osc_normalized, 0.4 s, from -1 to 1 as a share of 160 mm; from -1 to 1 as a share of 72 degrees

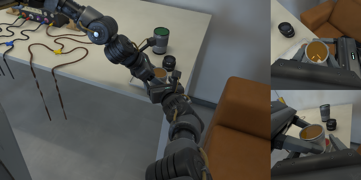R 627 254 66, 36 88 -29, 93 -38 0, 88. L 628 249 83, 66 -28 -70, -39 -92 0, 62. Camera 163 -241 686, 42 57 -71, 83 -56 3

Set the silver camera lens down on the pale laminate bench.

[-0.046, -0.114, 0.036, 0.001, -0.002, -0.002, -0.68, 0.007, 0.171, 0.018, -0.003, -0.001, 0.040, 0.02]
